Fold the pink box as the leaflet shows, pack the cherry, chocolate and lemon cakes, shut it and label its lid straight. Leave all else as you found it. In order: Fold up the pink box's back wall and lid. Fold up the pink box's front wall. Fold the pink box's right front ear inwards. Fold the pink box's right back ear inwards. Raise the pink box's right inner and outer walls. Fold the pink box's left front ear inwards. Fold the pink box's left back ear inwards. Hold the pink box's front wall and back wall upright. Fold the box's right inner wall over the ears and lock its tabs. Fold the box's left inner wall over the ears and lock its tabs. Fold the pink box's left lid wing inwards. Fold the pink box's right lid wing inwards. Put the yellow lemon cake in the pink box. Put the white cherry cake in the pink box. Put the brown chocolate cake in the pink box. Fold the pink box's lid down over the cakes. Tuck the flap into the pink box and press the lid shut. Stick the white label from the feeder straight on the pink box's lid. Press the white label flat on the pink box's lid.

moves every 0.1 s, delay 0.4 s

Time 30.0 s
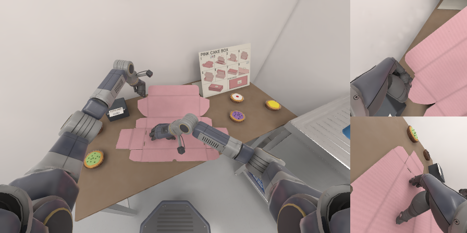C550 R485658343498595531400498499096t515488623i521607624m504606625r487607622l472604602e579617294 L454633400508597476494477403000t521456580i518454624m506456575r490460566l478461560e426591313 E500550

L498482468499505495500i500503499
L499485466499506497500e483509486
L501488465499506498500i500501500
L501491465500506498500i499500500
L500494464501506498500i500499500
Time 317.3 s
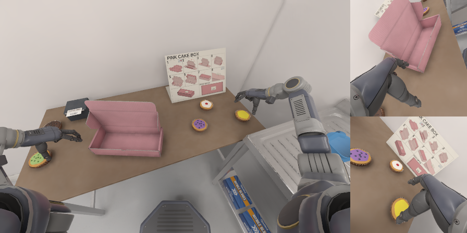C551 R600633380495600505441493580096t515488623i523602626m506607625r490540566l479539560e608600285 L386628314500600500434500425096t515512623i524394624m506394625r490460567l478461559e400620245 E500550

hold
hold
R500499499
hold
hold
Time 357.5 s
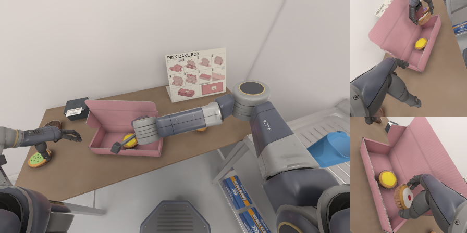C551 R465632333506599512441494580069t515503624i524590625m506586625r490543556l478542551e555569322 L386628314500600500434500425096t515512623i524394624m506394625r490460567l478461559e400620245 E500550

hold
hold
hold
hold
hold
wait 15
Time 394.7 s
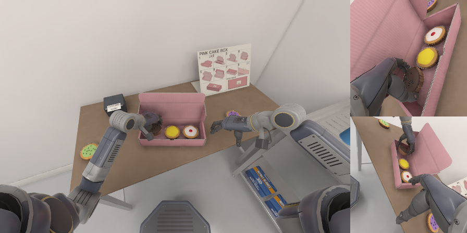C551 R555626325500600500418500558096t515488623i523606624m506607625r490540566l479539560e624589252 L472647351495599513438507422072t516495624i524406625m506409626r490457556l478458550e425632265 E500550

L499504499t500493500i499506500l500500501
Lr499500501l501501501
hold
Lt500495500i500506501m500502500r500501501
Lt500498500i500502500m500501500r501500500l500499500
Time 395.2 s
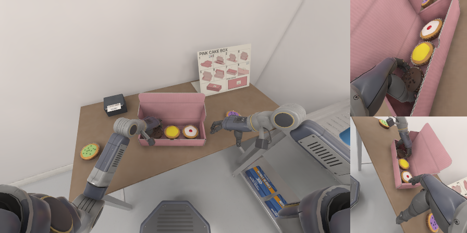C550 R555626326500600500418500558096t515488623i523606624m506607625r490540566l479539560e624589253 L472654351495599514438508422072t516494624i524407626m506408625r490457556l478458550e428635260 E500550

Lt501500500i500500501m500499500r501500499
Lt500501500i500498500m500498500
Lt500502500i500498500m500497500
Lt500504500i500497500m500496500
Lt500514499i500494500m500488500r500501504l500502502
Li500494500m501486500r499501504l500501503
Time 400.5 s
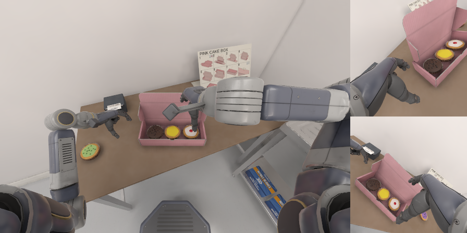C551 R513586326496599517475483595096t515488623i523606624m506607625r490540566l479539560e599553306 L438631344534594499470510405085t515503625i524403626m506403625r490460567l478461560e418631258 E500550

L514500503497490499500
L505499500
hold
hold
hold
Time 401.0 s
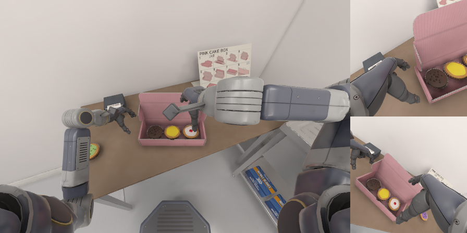C551 R513586326496599516475483595096t515488623i523606624m506607625r490540566l479539560e599553306 L447632350540592502503501400085t515503625i524403626m506403625r490460567l478461560e422632260 E500550

Rr500500501
Ri499500500m499500500r500498511l501499504
Ri498500500m498500500r498512540l501500525
Rr496546554l497524546
Rr496564542l492558540
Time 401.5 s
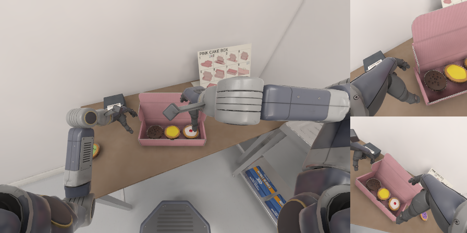C551 R513586326496599516475483595096t515488623i523606624m506607625r490540566l479539560e599553306 L448632350540592502506500400085t515503625i524403626m506403625r490460567l478461560e423633261 E500550

Rr499555516l492563517
Rr501524500l496539498
Rr501511498l500517493
R499499502t500504501i500496501m500495500r500499499l501500500 L502501499
R493499521500502500500i500495501m500494500r500497499e495498504 L511508499e504502496
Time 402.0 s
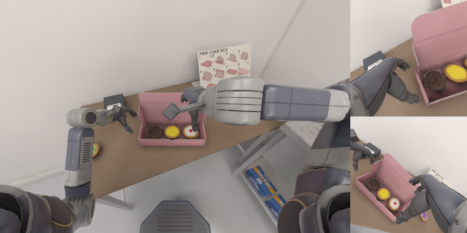C551 R513586326496599516475483595096t515488623i521606624m505607625r486589624l474576610e599553306 L448632350540592502506500400085t515503625i524403626m506403625r490460567l478461560e423633261 E500550

R486499541500503500500t500505501i500495501m500494500r500496500l500499501e488498508 L520515498e509505493
R483499549501503500500t500506500i500495500m499494500r500496500l500499501e483499511 L515517499
R484498551501503500500t500510502i500495501m500498501 L507516499
R484497551501504500500t500503500i500497500m500497500l500499500 L502513499
R483498550501504501500m500499500l500499501e476502513 L501510498
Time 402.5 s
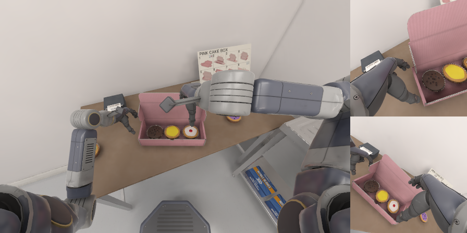C551 R511586333496599516476483596095t515491624i521601625m505602625r487601622l473599605e597552307 L452634350540592502506500400085t515503625i524403626m506403625r490460567l478461560e423633260 E500550

R483498550501503501500e474499512 L501509499i501500500
R485499550500503500500 L501509499
R488504548499503500500 L502509498500500500500
R491511542498502500500 Lt497499500
R496521526e488511505 Lt496499500
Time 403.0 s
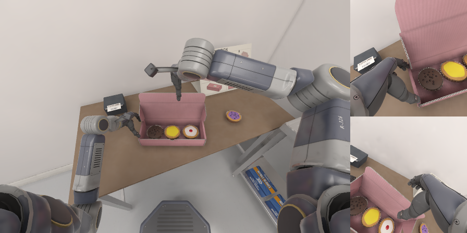C551 R501585361497599517483483597084t515498625i521596626m504597625r487598622l473597606e586552314 L455641350540591503506500400085t516504625i523403626m506403625r490460567l478461560e429635256 E500550

R499528507499500500500e497511502 Lt495499500
R501523485498500500500 Lt494498500
R500515468497500500500
R500513460496500500500 Lt493498500
R500514458496500500500e506502498
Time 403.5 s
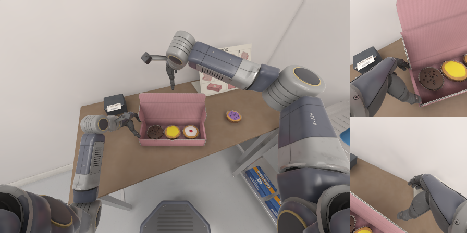C551 R496592381498599513486487598085t515497624i521596625m504597625r487598622l472598606e574556319 L454642350541591501506498400086t518504624i524403626m506403625r490460567l478461560e428635256 E500550

R500516459496500499500 Lt493498500
R500519461496500499500t500498500 Lt493498500
R500524464495500499500t500496500 Lt493497500i499500500
R500528466495500499500e501511501 Lt493497500
R500532469t500495499 Lt493496500
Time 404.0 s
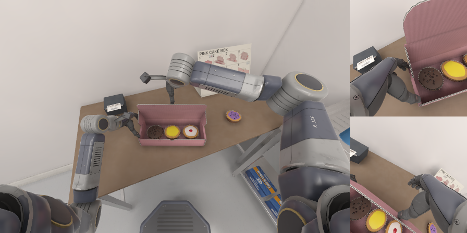C551 R496601363499600507486492599083t515499625i521596625m504597625r487598622l472598606e578559318 L454642350541591501506498400086t517504624i524403625m506403625r490460567l478461560e428635257 E500550

R500534472t500494499 Lt493496500
R500536475
R500536479501500500500t499495499e498518499 Lt492495500
R499522488t500496499e499508500
R499507496
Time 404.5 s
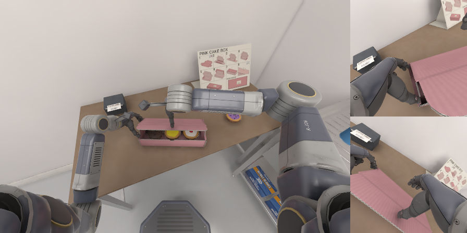C551 R496616344500600501486499599083t515499625i521596625m504597625r487598622l472598606e579565318 L454641350541591501506499400087t516505624i524403625m506403625r490460567l478461560e428635257 E500550

L501508499
Rt501499499 Lt492494500
Li501500500
R500502499t501500499 L501506499t492498501i501496500m500496500
R500512496502500501500t501501500 L500497499t492504499i500494500m500491500
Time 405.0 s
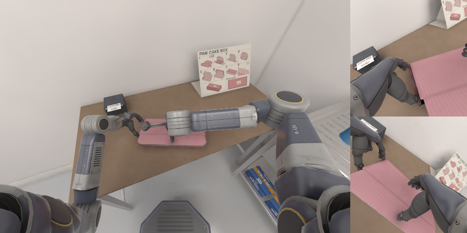C550 R496629337500600502486498599087t514494624i521596625m504597625r487598622l472598606e578573318 L454642350541591501506498400087t516505624i523403625m506403625r490460567l478461560e428635257 E500550

R500523493504500501500 L499486499503501501500t492505498i500494499
R501527493504500500500t501502501 L499480503504506501500t497506498i500495499
R500525494504500500500t501503501e497512499 L499481507503511501500t505505499
R500518496508501501500e496511499 L499489510503514502500t507503500
R501512498513501502500t501502501e496510499 L500495512504517502500
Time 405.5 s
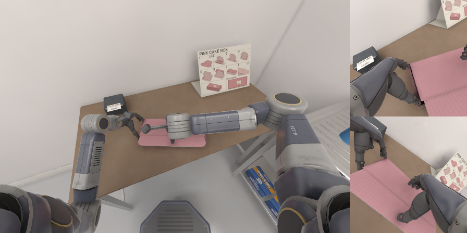C551 R496632336499600503486497599088t515494623i521596625m504597625r487598622l472598606e579574317 L455640350540592501506498400094t509506624i524398625m506397625r490460567l478461560e428635257 E500550

R501509499515500502500e495508500 L501498513504518502500
R501510501516500502500t501505501 L500499513503517503500
R502511504516500502500t501508502 L500500513503517503500
R502511507515500502500t502510502 L501500513503517502500
R502508506511500501500t502510502 L501500513503517502500
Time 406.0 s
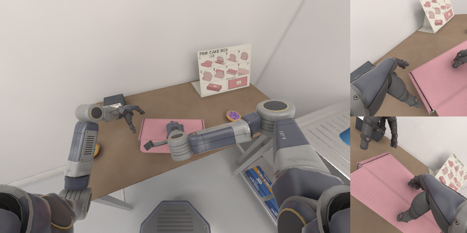C551 R496642335497598518487482597090t515492623i521596625m504597625r487598622l472598606e577581316 L454634355537593497481504402096t514512623i524394624m506394625r490460567l478461560e419630265 E500550

L500499513504517502500
Rt503508502 L500499513504517502500
R501504502502501500500 L501500513503517503500
R501499495500501500500t503508502 L502500513503517503500
R501495486497501499500e497499501 L502499513503517502500e497480522
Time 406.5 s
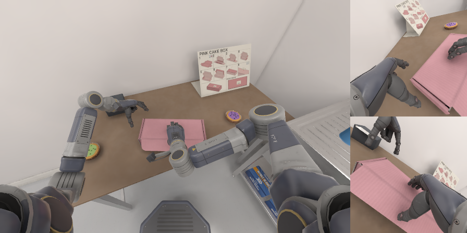C550 R496644337494592538487461591087t514495624i521596625m504597625r487598622l472598606e574585316 L454634362530595491449508414096t515512623i524394624m506394625r490460567l478461560e413622277 E500550

R500494481494500499500t503505501e497499501 L502499512503517502500
R499496480493500499500t503501500e498500501 L503500511504517503500
R500497487t502499499 L507500510504518502500
R501498494499500500500t501497499 L510500509503518502500
Rt500496499 L516501509502517502500
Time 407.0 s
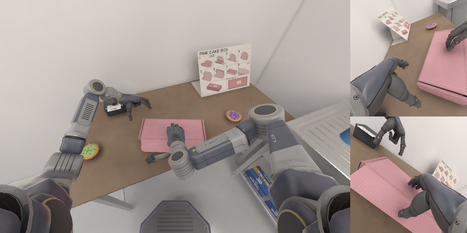C551 R496642332495594534487466593079t515503626i521596625m504597625r487598622l472598606e574585316 L454634369522597487423509436096t515512623i524394624m506394625r490460567l478461560e410613288 E500550

R501500500t499496499 L523502508502517501500
Rt498496499 L531504505501518501500
Rt498497500 L538506504500517500500
L543509502500516500500
L544513500501514500500
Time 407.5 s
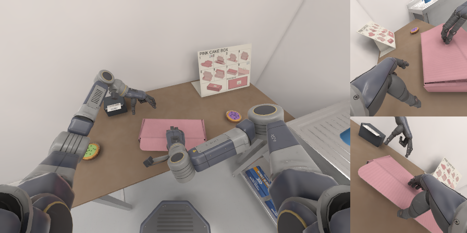C551 R496642327496596529487471595081t517501625i521597625m504597625r487598622l472598606e573586316 L460635375514598486406509466096t515512623i524394624m506394625r490460567l478461560e415602301 E500550

L542519494501508500500
Ri499500500m500499501 L538523488500503500500
L524519482e502517492
L511511481
L502504487
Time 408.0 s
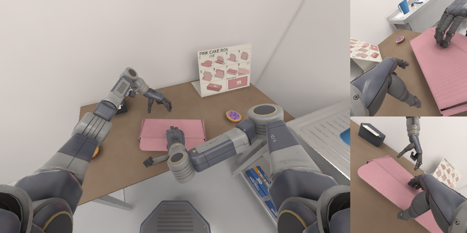C551 R496642327496596529487471595085t515497625i521597625m504597625r487598622l472598606e573586316 L481640377510598483400509496096t515512623i524394624m506394625r490460567l478461560e433594313 E500550

L500500495
hold
Ri501500500m500499500
hold
hold
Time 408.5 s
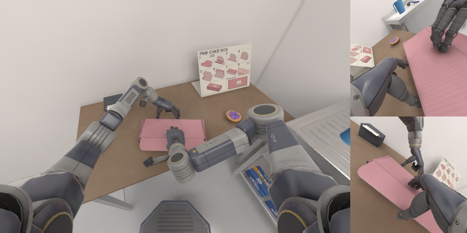C551 R496641327496596529487471595085t515497625i520597625m504597626r487598622l472598606e573586316 L491647370509598483400509497096t515512623i524394624m506394625r490460567l478461560e434601309 E500550

Rm500499500
hold
hold
hold
Rm499498500
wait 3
L501499498
hold
hold
Rm500498500
hold
hold
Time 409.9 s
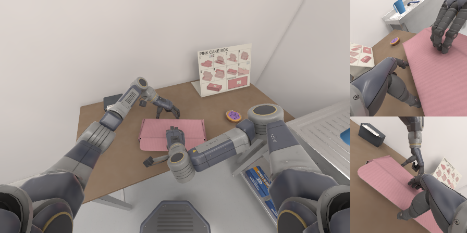C551 R496642327496596529487471595085t515497625i521597625m504597625r487598622l472598606e573585316 L491647370509598483400509497096t515512623i524394624m506394625r490460567l478461560e434602309 E500550

hold
hold
Rm500498500
Ri499500500
hold
hold
hold
hold
hold
Ri501500500
hold
hold
hold
hold
hold
Rm501497500
hold
hold
hold
hold
Rm500497501
hold
hold
Rm499498500
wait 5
R500497499494501499500
R500495500488502498500m500498500
R500496502491501499500
R500499504
R500500504
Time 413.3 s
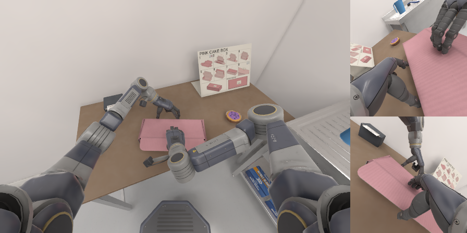C551 R496641327496596528487472595085t515497625i521597625m504597625r487598622l472598606e573585316 L491647370509598483400509497096t515512623i524394624m506394625r490460567l478461560e434602309 E500550

R500499503502500501500
R500498502504500501500
R500498502505500501500m500501500
R501498502505500500500m500502500
R501498503505500500500e497497501
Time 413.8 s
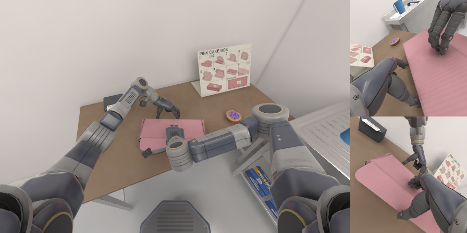C551 R496640328498598518488481597084t515497625i521597625m504595625r487598622l472598606e575584316 L491647370509598483400509497096t515512623i524394624m506394625r490460567l478461560e434602309 E500550

R500498504505500501500t499504500e498497501
R500498504505500501500e499497501
R501498505505500500500t499507501e498499500
R501498506504500500500t499508501e500499500
Rt499509501 Lt501500500i502501500
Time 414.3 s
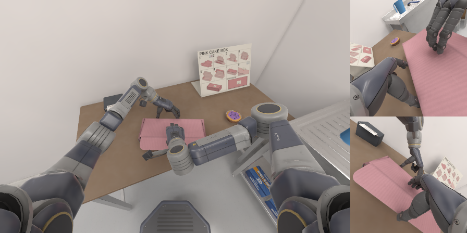C551 R496639330497596527488473596089t516493624i521597625m504596625r487598622l472598606e575584316 L491647370509598483400509497096t515512623i523394624m506394625r490460567l478461560e434602309 E500550

Rt499510502 Lt502500500
Rt499511502 Li504501500
Rt498511502 L500500497t503500500
Rt498513502
Lt503500500i504501501
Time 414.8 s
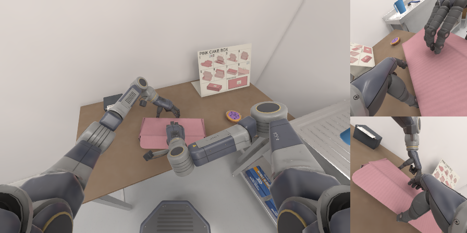C551 R496638332496595531488468594089t516493623i521597625m504597625r487598622l472598606e574583316 L491647370509598483400509496096t513512623i522394624m506394625r490460567l478461560e434601309 E500550

Rt498514502
R501500502502501500500t498515502 Lt503500500i505502500
Rt498516502 Lt504500500i505502500
R501499502501500500500 Li505502500
Rt499516502 Lt504498500i505503501
Rt498516502 Lt504497501i504506502
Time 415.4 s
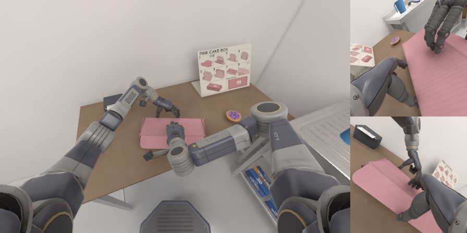C551 R496638332496595532488468594089t515493624i521597625m504597625r487598622l472598606e574583316 L491647370509598483400509496096t514512623i522394624m506394625r490460567l478461560e434601309 E500550

Rt498517502 Lt504496501i504508503
L500499496500501500500i504509503
Li504509503
Rt498516501 Lt505498500i504509502
hold
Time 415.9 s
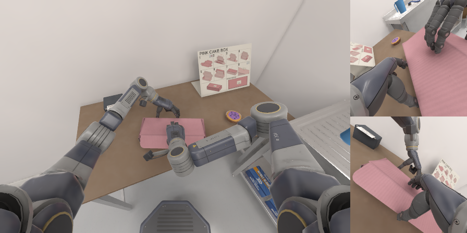C551 R496639332496595531488468594087t515495624i521597625m504597625r487598622l472598606e574583316 L491647370510598483400509496096t515512622i523395624m506394625r490460567l478461560e434601309 E500550

Rt498516501 Li504508502
Li504507502
Li504508502
Lt503499500
Lt502498501
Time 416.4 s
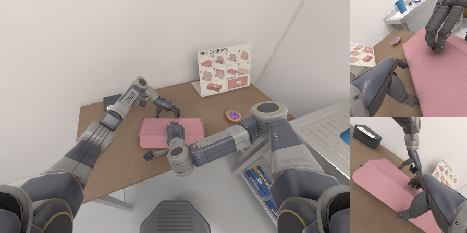C551 R496639332496595531488468594085t515497624i521597625m504597625r487598622l472598606e574583316 L491647371510598484401509496096t517509623i523399625m506394625r490460567l478461560e434602309 E500550

hold
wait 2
Li505507501
Rt498514501 Lt502499499
hold
Rt497514501 Lt502499500i504508502
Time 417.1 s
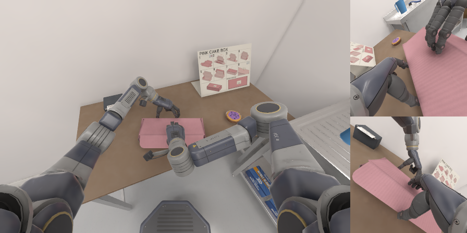C551 R496639332496595531488468594085t515497624i521597625m504597625r487598622l472598606e574583316 L491647371510598484401509495096t517509623i523400626m506394625r490460567l478461560e434602309 E500550

Lt503500500i504509502
Lt502500500
Li504508502
hold
hold
Li504507501
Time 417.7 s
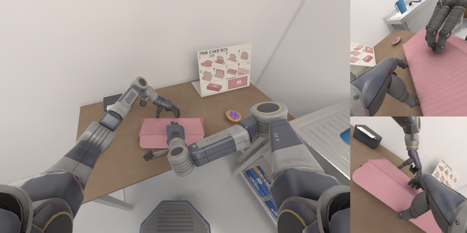C551 R496639332496595531488468594085t515497624i521597625m504597625r487598622l472598606e574583316 L491647371510598484401509495096t517509622i523401626m506394625r490460567l478461560e434602309 E500550

hold
Li504506501
hold
Rt497513501 Lt501500500
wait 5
R501497506504500500500
R501495511506500500500
R501493514505501500500
R501494513504500500500t498511501 Lt499501501
R501494512t500504500 Lt498503501
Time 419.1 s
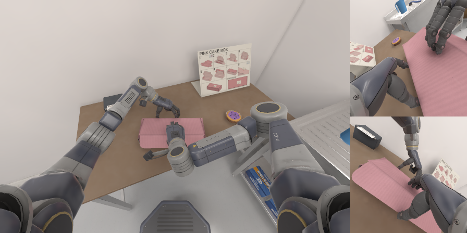C551 R496639332496595531488468594085t515497624i521597625m504597625r487598622l472598606e574583316 L491647371510598484401510495096t517509622i523401626m506394625r490460567l478461560e434602309 E500550

R500494514500500500500t501500500e505490501 Lt497503501i502503501
R500495515t501498500
R500497514498500500500t501496500 Li501502500
R500498515498500500500t501495500 L500501497i501501500
R500498514498500500500t501497500 Li500500499
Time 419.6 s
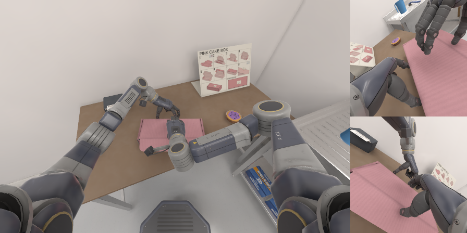C551 R497635338496592538488462592074t512507625i521597625m504597625r487598622l472598606e576581316 L491647370510598483401509496096t517511623i525404627m506394625r490460567l478461560e434602309 E500550

R501500508t501496499
Rt501497499
R500500499t501497499 Li499500500
hold
Li499501501
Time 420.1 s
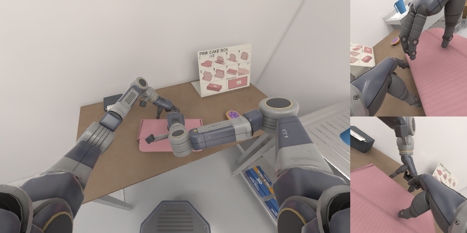C551 R497634347496594534488466593081t514501625i521597625m504597625r487598622l472598606e578578316 L491647370510598483401509496096t515512623i525404627m506394625r490460567l478461560e434602309 E500550

Rt501497500 Li500502501
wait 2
Rt501497500
Rt501497500
Li501500500
Rt501497499 Li500499500
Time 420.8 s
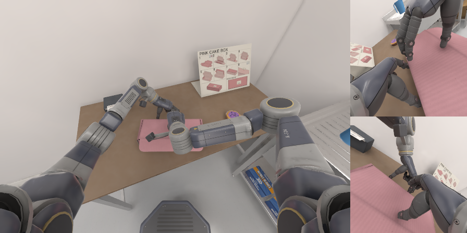C551 R497634348496594534488466593084t515498625i521597625m504597625r487598622l472598606e578578316 L491647370509598483400509497096t515512623i523404627m506394625r490460567l478461560e434602309 E500550

hold
hold
Li500499499
Rt500498500 Li500498499
Li501497499
hold
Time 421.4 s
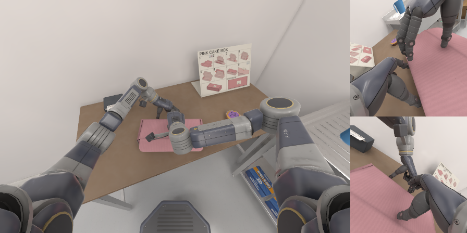C551 R497634348496594534488466593085t515496624i521597625m504597625r487598622l472598606e578578316 L491647370509598483400509497096t515512623i523403627m506394625r490460567l478461560e434602309 E500550

hold
Li500501500
hold
Li500502501
Li500502501
Rt500499499
Li500500499
Li500499499
hold
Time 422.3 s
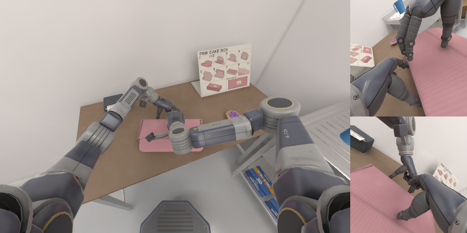C551 R497634348496594534488466593086t515496625i521597625m504597625r487598622l472598606e578578316 L491647370509598483400509497096t515512623i523402626m506394625r490460567l478461560e434602309 E500550

Rt499499500 Li500501501
Li501495500
Li501495499
Rt499500500 Li501491497
Li501493497
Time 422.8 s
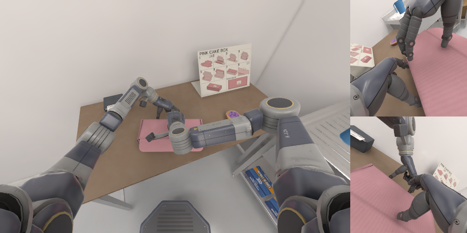C551 R497634348496594534488466593086t515496624i521597625m504597625r487598622l472598606e578578316 L491648370509598483400509497096t515512623i523402626m506394625r490460567l478461560e434602309 E500550

Li501493498
Rt500500501
hold
hold
R500500499499500500500 Li500501500
